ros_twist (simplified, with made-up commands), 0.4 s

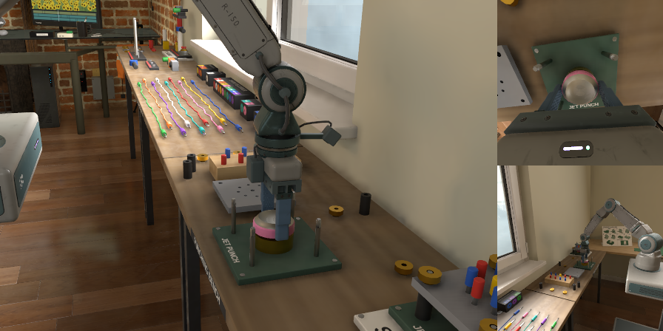R 566 -189 55, 0 0 -100, -2 -100 0, 70. Base. Camera 327 -883 428, 25 90 -35, 96 -26 2

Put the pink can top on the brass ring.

twist: {linear: {x: 0.002, y: 0.002, z: -0.030}, angular: {x: 0.00, y: 0.00, z: -0.23}}
gripper: {position: 0.067}
cmd_vel: {linear: {x: 0.000, y: 0.000}, angular: {z: 0.000}}
